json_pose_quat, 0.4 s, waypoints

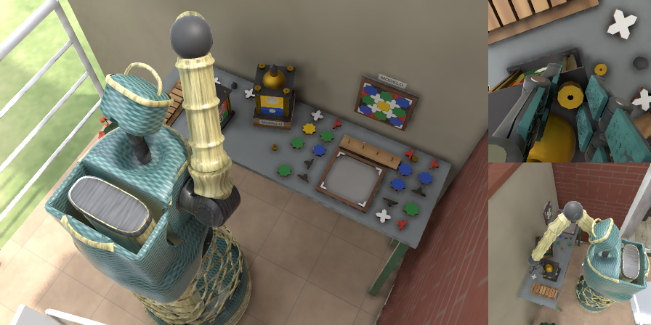R 557 156 183, 0 0 -100, 81 -58 0, 28. Base. Camera -401 -694 1678, 40 29 -87, 49 -87 -6
{"arm": {"position": [0.557, 0.156, 0.183], "rotation": [0.000, -0.889, -0.457, -0.001], "gripper": 0.028}, "base": [0.000, 0.000, 0.000]}

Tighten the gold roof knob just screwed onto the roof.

{"arm": {"position": [0.557, 0.156, 0.194], "rotation": [0.000, -0.749, -0.663, 0.000]}}
